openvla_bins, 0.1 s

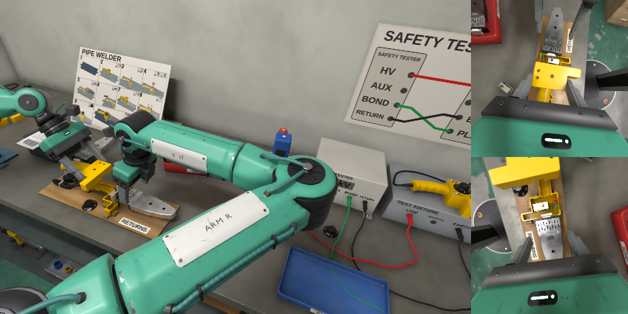R -272 86 712, -28 70 66, 37 -56 74, 74. L -401 29 733, 50 79 34, -37 56 -75, 67. Camera 599, 6 -79 -62

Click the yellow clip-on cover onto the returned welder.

144 126 120 128 128 128 172 139 132 126 129 127 127 133
